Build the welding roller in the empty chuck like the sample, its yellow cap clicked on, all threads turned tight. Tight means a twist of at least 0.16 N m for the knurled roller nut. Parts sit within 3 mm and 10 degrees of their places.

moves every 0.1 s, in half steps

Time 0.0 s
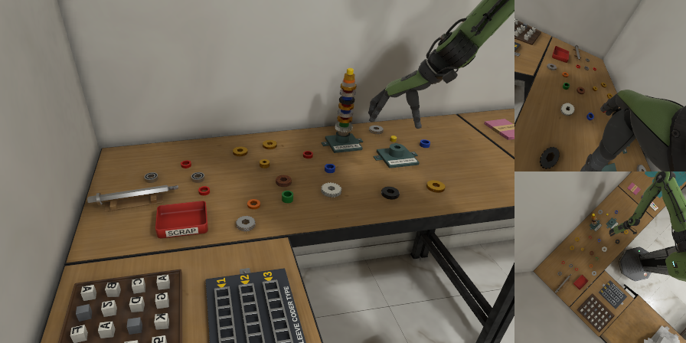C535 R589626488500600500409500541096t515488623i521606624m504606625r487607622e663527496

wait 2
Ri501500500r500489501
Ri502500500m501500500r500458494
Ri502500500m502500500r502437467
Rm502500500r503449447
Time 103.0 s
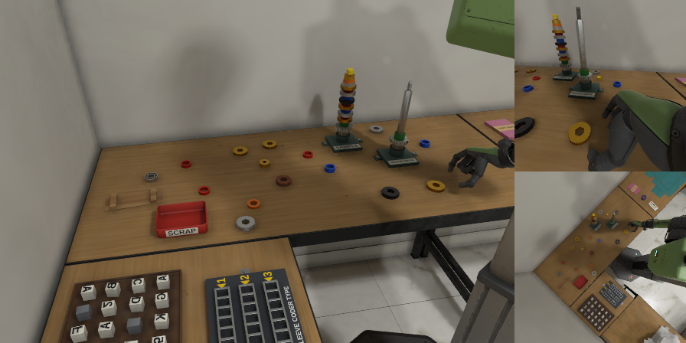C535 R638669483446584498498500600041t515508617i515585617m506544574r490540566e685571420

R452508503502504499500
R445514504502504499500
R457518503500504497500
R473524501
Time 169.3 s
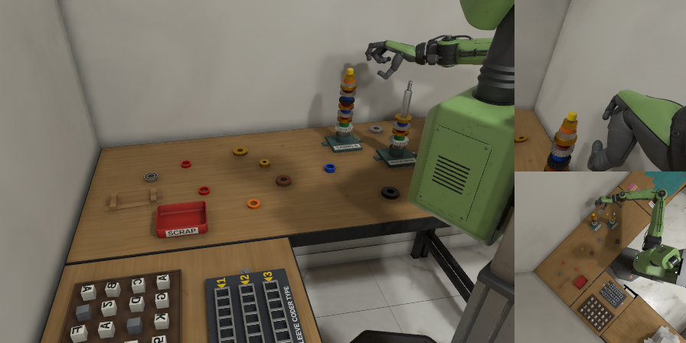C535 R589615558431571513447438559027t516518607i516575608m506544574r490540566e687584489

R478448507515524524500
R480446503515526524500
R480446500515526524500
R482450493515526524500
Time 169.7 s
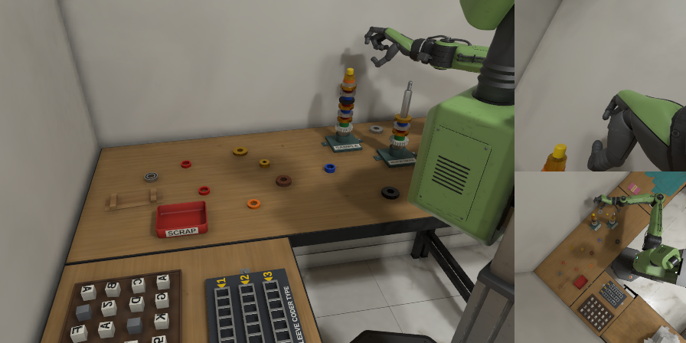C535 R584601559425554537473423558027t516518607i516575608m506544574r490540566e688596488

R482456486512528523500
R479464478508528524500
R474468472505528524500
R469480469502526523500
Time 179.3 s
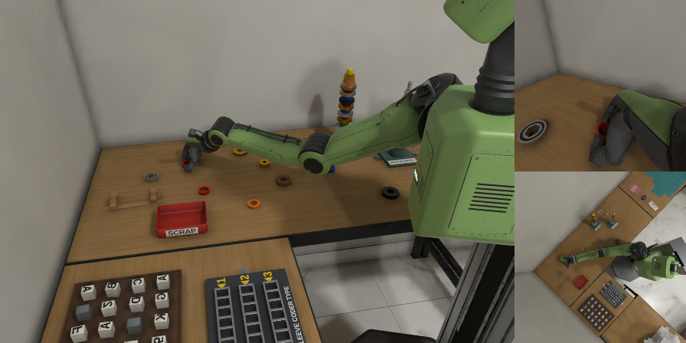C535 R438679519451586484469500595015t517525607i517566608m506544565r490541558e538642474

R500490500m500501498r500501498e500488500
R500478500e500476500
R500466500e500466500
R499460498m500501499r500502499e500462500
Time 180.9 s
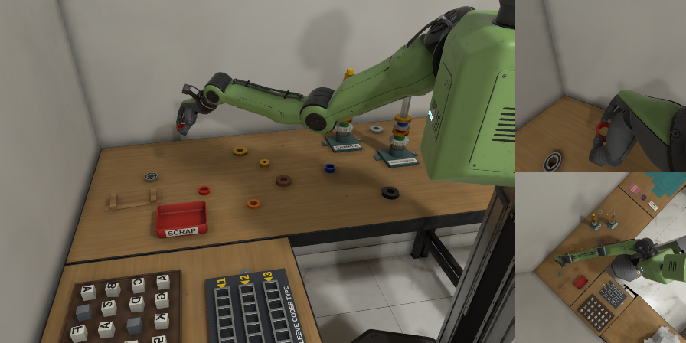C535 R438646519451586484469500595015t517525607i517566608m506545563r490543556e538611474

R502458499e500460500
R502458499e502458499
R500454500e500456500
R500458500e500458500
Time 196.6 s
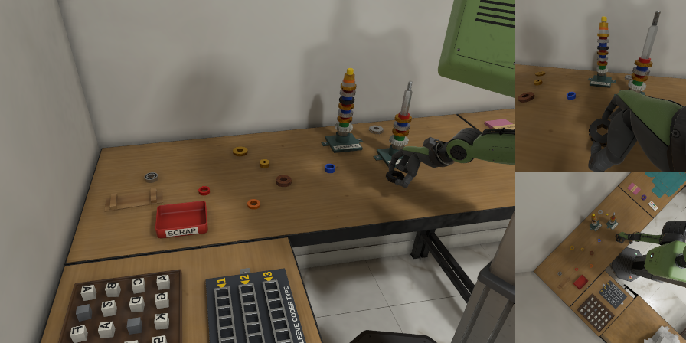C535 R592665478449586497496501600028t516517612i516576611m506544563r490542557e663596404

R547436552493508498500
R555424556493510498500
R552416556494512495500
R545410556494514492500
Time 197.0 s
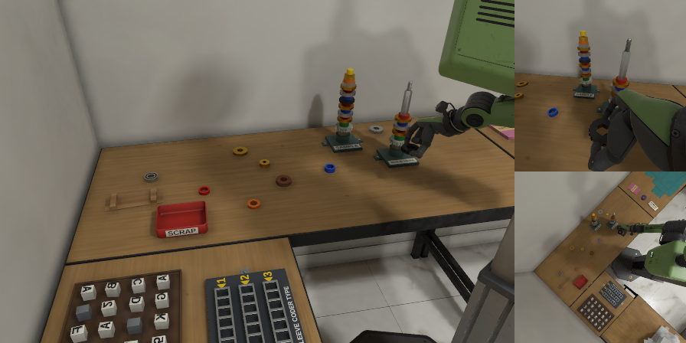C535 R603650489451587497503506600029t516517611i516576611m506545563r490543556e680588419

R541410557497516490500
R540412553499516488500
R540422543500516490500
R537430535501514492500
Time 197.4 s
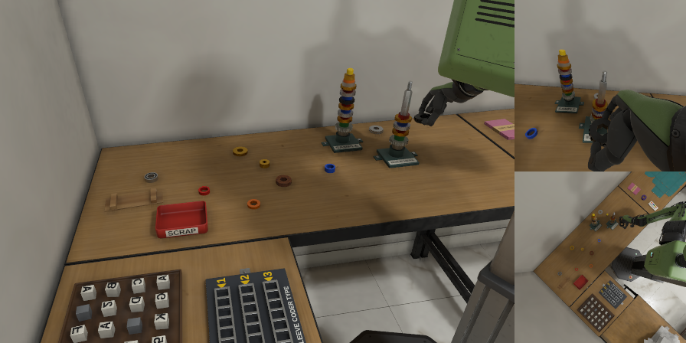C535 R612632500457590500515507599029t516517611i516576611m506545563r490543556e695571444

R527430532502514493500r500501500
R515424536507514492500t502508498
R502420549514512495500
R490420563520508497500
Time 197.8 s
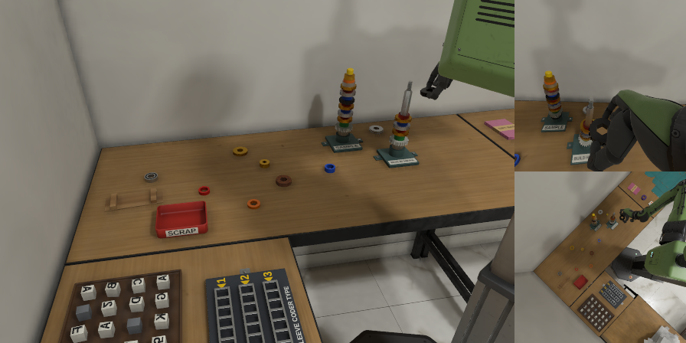C535 R616614510462592511525499597028t517517611i516576611m506545563r490543556e698548470

R477442575516500505500
R469470579510490513500
R471496565502484516500
R478510544496484515500
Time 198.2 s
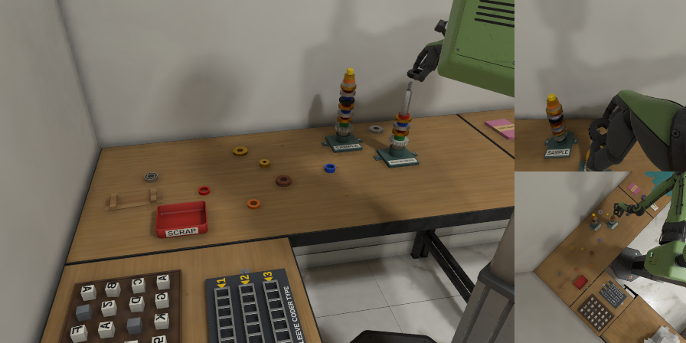C535 R610609525454588513519496598028t518517611i516576611m506545563r490543556e691532484

R488512524494486512500
R492510513493490508500
hold
hold
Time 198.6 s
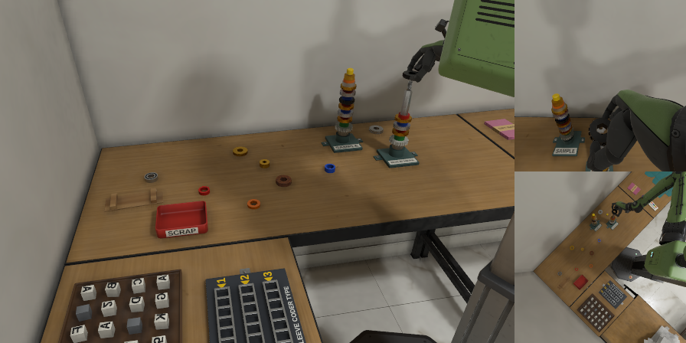C535 R608611527449586506513500599028t518517611i516577611m506545563r490543556e690530486

hold
hold
hold
Rt499507498
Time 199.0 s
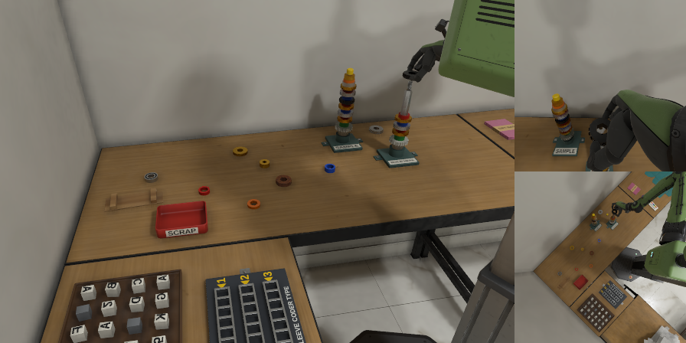C535 R608611527449586507513500599028t518517611i516577611m506545563r490543556e690530486

R500504500
R500514500e502516499
R500528500e500530500
R497542500e502544496
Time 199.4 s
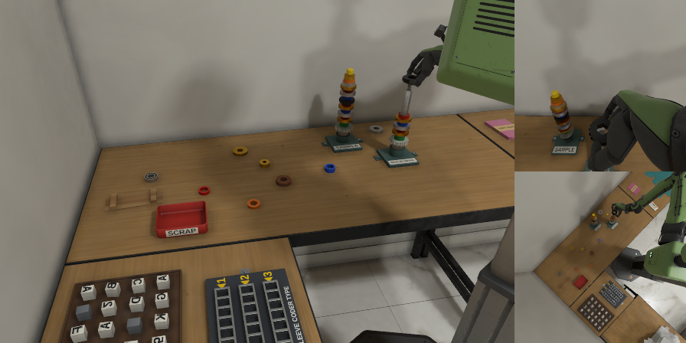C535 R609615527449586507513500599029t516517610i516576611m506545563r490543556e690533486

R497552500e506558491
R497554500e507560490
R497550500e504552495
R497548500e502546499
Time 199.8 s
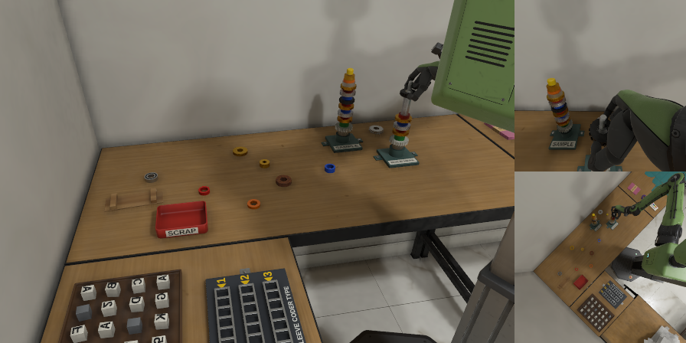C535 R609626527448585506512500599029t516517610i516576611m506545563r490543556e691546484

R496550501e502548496
R496548501e500544500
R496546501e498542501
R496544501e498538504
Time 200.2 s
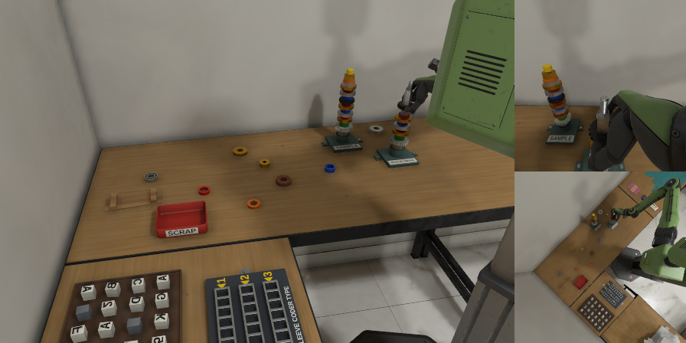C535 R609635527448585506512500599029t516517610i516576611m506545563r490543556e691555484

R496538501e491528512
R497524500e491516512
hold
hold
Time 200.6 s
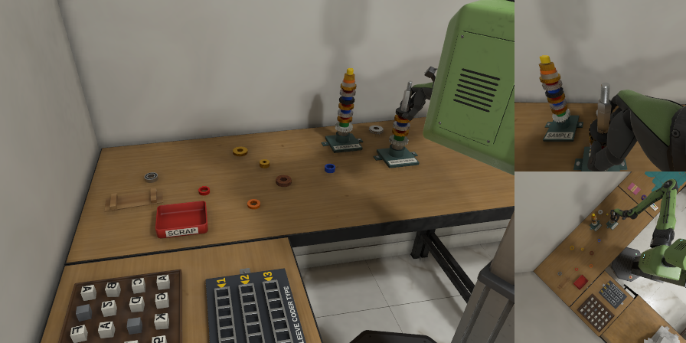C535 R608640527449586507513500599029t516517610i516576610m506545563r490543556e690559486

hold
R500500500
hold
Rt501505499i501496499
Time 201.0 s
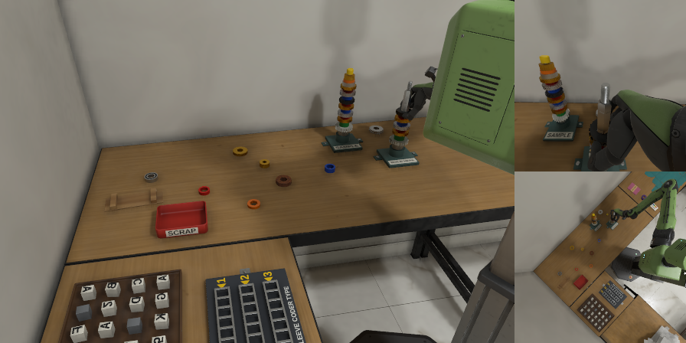C535 R608640527449586507513500599029t517517610i516577610m506545563r490543556e690559486

Rt500501500i500499500
Rt500499502i500501502
Rt499498504i499502505
Rt499498505i500502505
hold
Rt500498501i500501501m500499503r500499502
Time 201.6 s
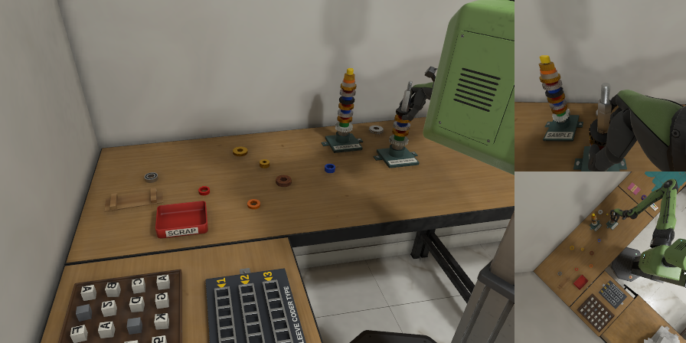C535 R608640527449586507513500599033t516514615i515580616m506545563r490543556e690559486

Rt500497500i500503500m500500506r500499505
R503500500500502500500t500497500m500500506r500499505
R509498498500512500500i500503500m500500506r500499505
R518496497502520499500t500498500m500499505r500499505
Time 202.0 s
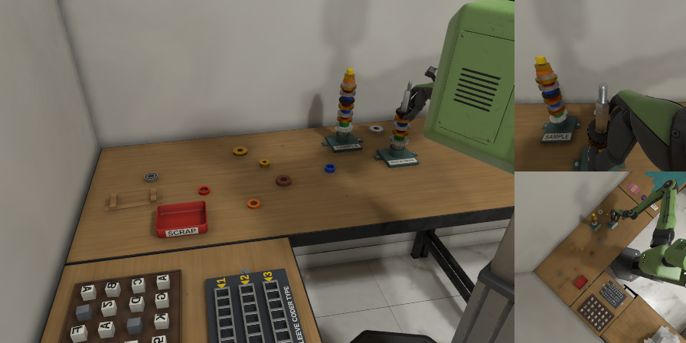C535 R610640527450586510519500598038t516511615i515583616m506544571r490542562e690559486

R526492495503528498500t499499500m500499504r500498504
R535492493503534498500t500504493i500496493m500500503r500499503
R546494491503538498500t500505492
R547508479499534496500i501496493e511518484
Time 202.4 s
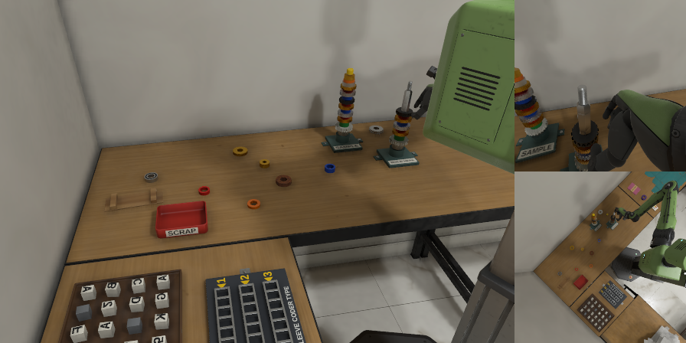C535 R618639526455586523542497591032t516515609i515579609m506544574r490540566e692562484

R543538457491520494500t501503496i501496497e523548458
R529562435484504495500t500502500i500499500
R501562419480490500500t500505499i500496499m500500498r500500499
R478554414484482505500t500501500i500499500m500499500r500499500
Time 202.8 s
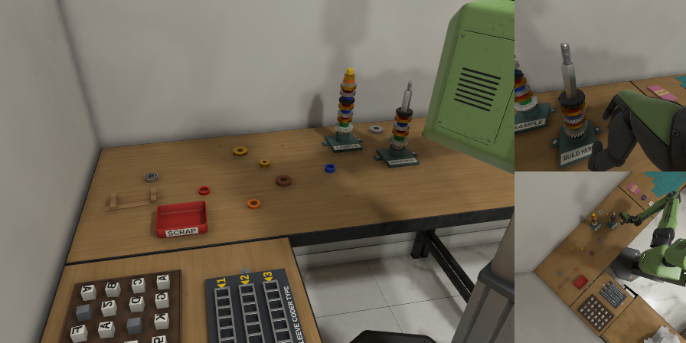C535 R621651511457589514543507590026t516518607i516575608m506544573r490541565e698576470

R462550423488480507500m500500501
R455548437492482509500m500500501r500500501
R447544450497482510500
R437538463500482510500
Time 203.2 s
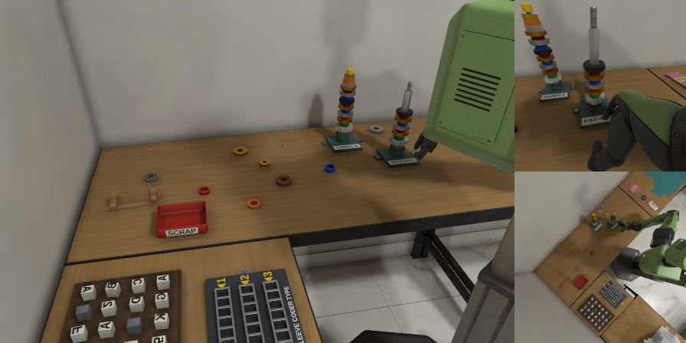C535 R611660499450587503530514594027t516518607i516575608m506544574r490540566e695601443

R423528478504484509500
R414522495509484508500
R404522515512484506500
R397524530512484506500
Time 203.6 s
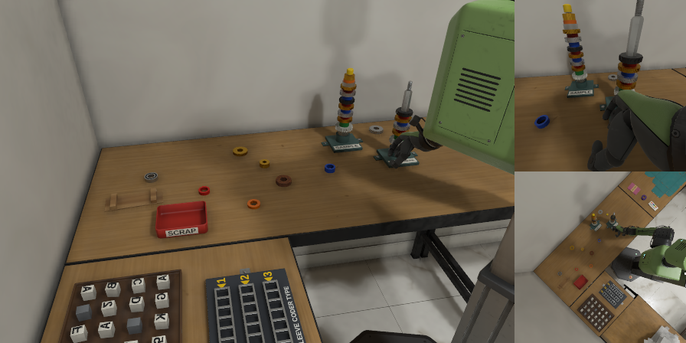C535 R594665499446584503520509598027t516518607i516575608m506544574r490540566e674623426

R395524537512484503500
R399520539511484502500
R408512534510486500500
R422506526507488500500
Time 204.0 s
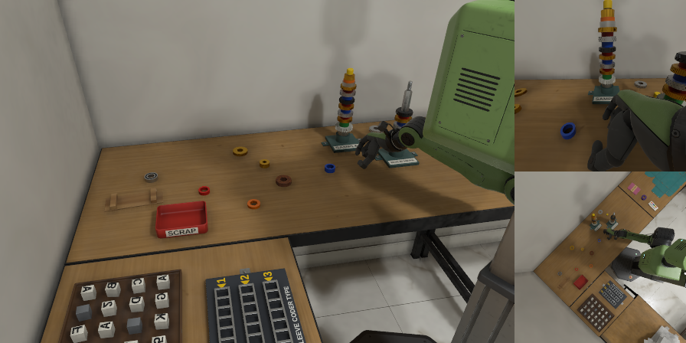C535 R571669507444583503507501600027t516518607i516575608m506544574r490540566e648635426

R443502518504490499500
R463500511502494499500
hold
hold
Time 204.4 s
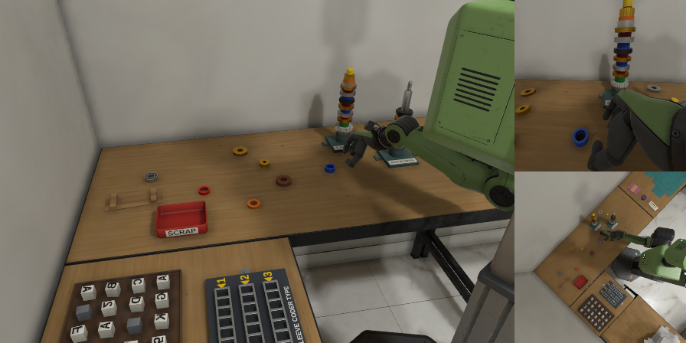C535 R564669509445583502503500600027t516518607i516575608m506544574r490540566e639637428

R502500499
hold
hold
R477504500500496500500
R458510497500492500500
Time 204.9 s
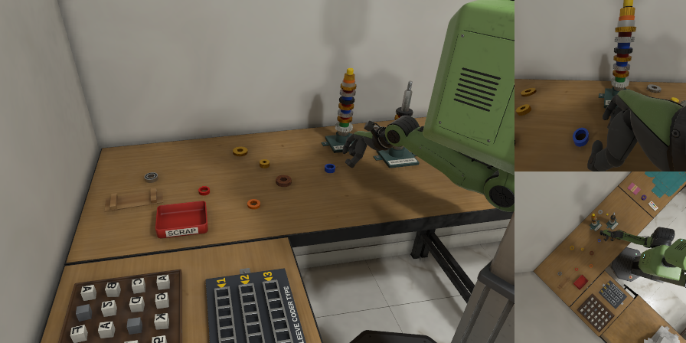C535 R563669509444583501502500600027t516518607i516575608m506544574r490540566e637637427

R450514497500492500500
R456518498500492500500
R467522500
R479526498500496500500
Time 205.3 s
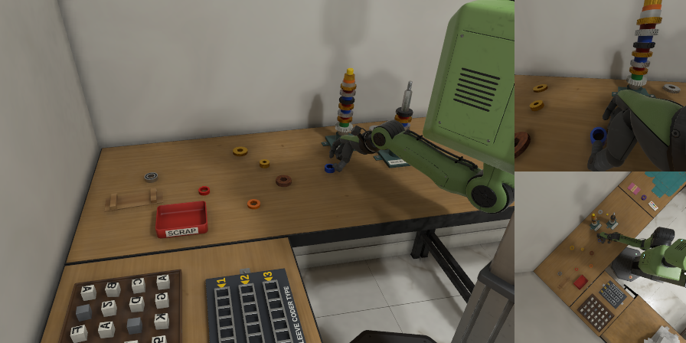C535 R554673509444583498497500600027t516518607i516575608m506544574r490540566e629638428

R487526500
R494524499
R499518498
R500512500
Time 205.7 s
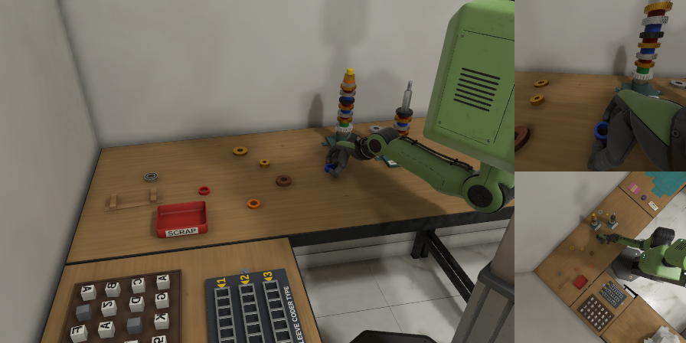C535 R552678509444583498496500600027t516518607i516575608m506544574r490540566e627638428

R500508500
hold
hold
Rt501505500i501496500
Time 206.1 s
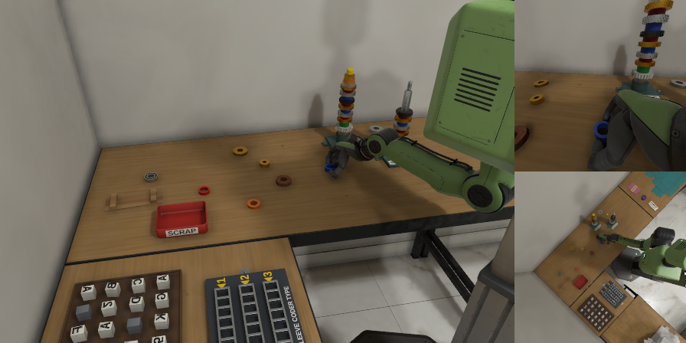C535 R552678509444583498496500600027t516518607i516575608m506543573r490540566e627638428

Rt501513500i501488500
Ri501488500
Ri501495500
Rt499496498i500498498r500500499
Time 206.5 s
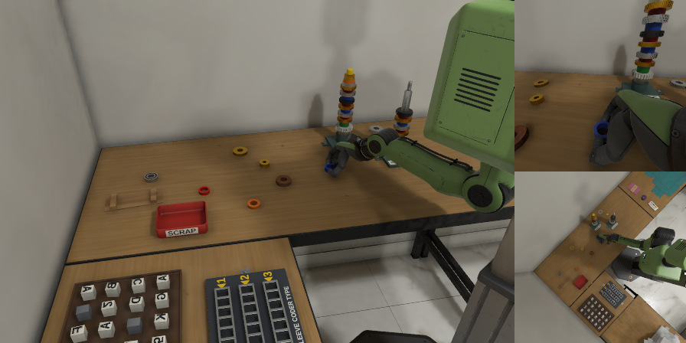C535 R552678509444583498496500600015t517525608i517568609m506543573r490540566e627638428

Rt500500497i501495496m500500499r500500497
Rt500504497i501491496m500500497
Rm500500497r500500497
Rt501509498i502491498m500500497r500500497
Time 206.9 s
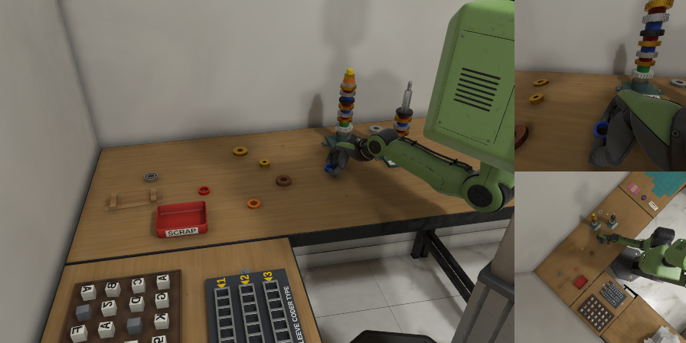C535 R552679509444583498496500600016t517524606i517567607m506544570r490540563e627638428

Ri502490497m500500497r500500497
Rm500500497r500500497
Rm500500497r500500497
hold
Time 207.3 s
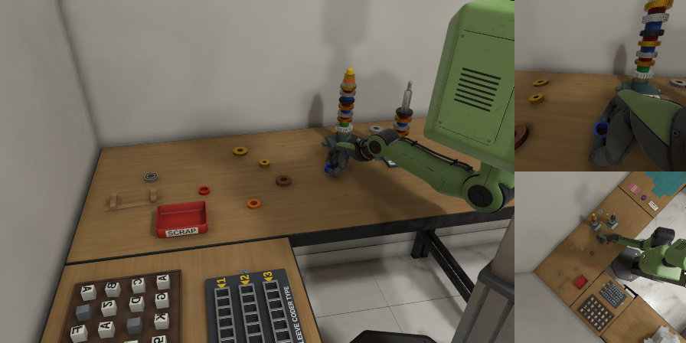C535 R552679509444583498496500600016t517524607i518567608m506544566r490540559e627638428

Rt500509496m500500497r500501497
R500492500e502492499
R500480500e502478499
R500472500t500506497i501490496m500501499r500501499e500472500
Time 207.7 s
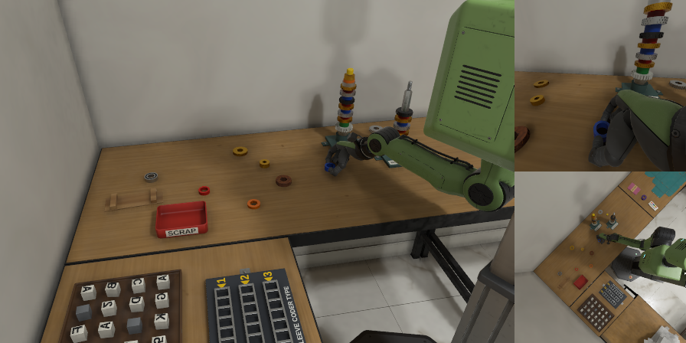C535 R552677509444583498496500600016t517525607i518567608m506544564r490541557e627636428

R499480498t500503498i501493497e500478500
Ri500494498r500502499
R500500500t499502498r500501500
hold
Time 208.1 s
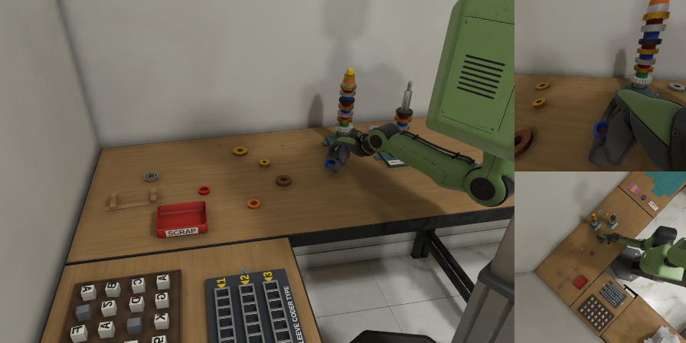C535 R552674508444583498496500600016t518525607i517567608m506545563r490543556e627633428

hold
hold
R526478505507502500500
R554456512513502500500
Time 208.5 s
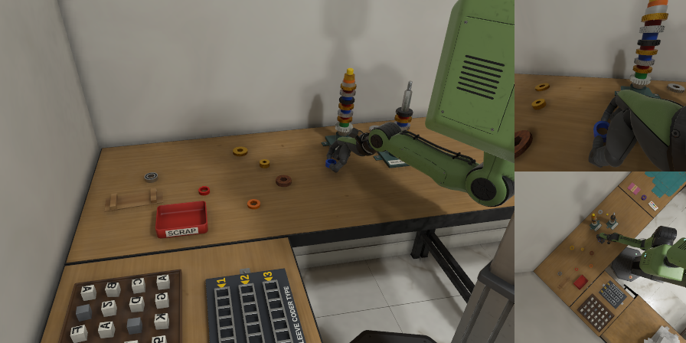C535 R552674509444583498496500600016t517524607i517567608m506545563r490543556e629633427

R571438511517502500500
R574428509520500500500
R572418503522498499500t500504498i501493497
R569414498520494500500i501492497
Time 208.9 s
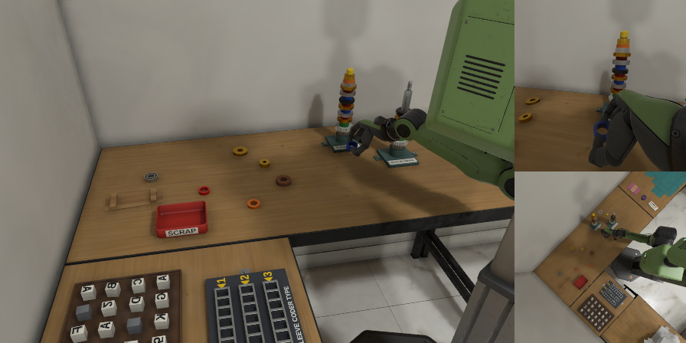C535 R569658511445583511496484599016t517524607i517567608m506545563r490543556e648631428

R564410489520492500500t500506498i501491496
R559408485517490500500i502490496
R551408481513486500500t500508497
R540412480510482500500i502489495
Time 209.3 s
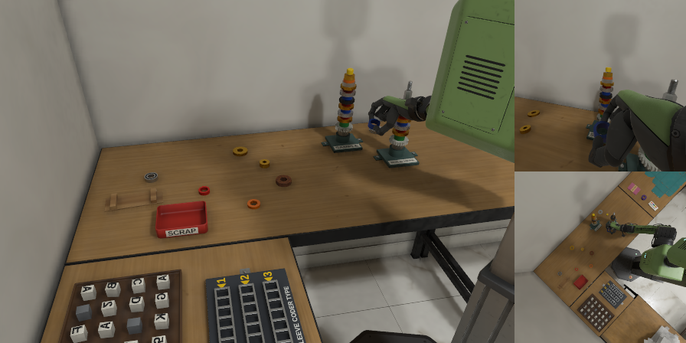C535 R582638508444581517489472595016t517524607i517567608m506545563r490543556e673619436

R528426484506480501500
R517440490503478500500
R506454498499476498500t500507497i501491496
R499462506496474498500t500504498i501493497r500500499
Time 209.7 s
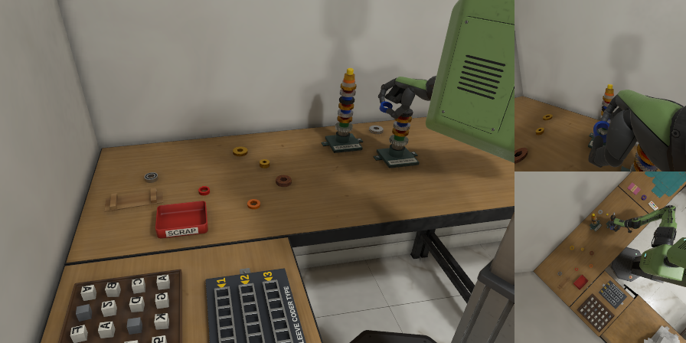C535 R586624506442581510474470592016t517524607i517567608m506545563r490543556e693593459

R492468516494472499500t500503498i501494498
R487474522493470498500r499500500
R483478528492466496500r500500501
R486480531494464495500
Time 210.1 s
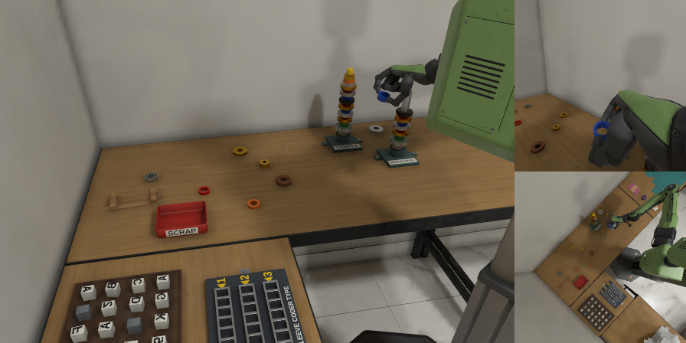C535 R584619509443582492453475585016t518524607i517567608m506545563r490543556e692561483

R491482532495462496500
R500484533495462496500
R508484534495464496500
R514480535495466496500
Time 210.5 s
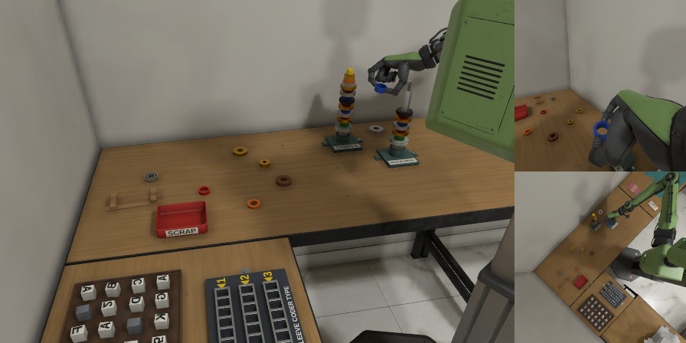C535 R584615516450583474431480570016t518524607i517567608m506545563r490543556e684543493

R521474534494466495500
R527470532491468494500t499504498i501493497
R532466529491468494500t499503498
R538466524491466492500i501494498
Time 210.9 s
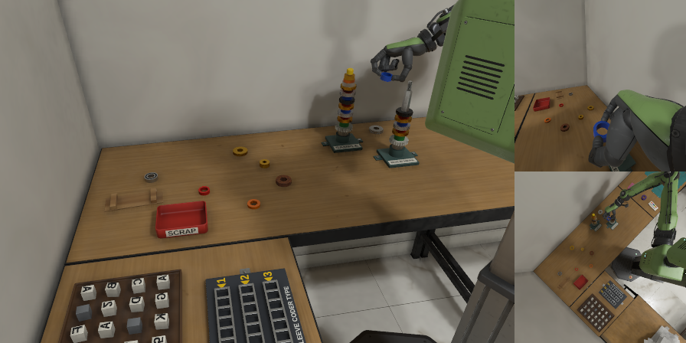C535 R590609522462582459416487552016t517524607i517567608m506545563r490543556e677532497

R547472519490466490500
R552482516492466489500
R556506511494468489500i501493497
R556526505497474490500t500504498i502492497
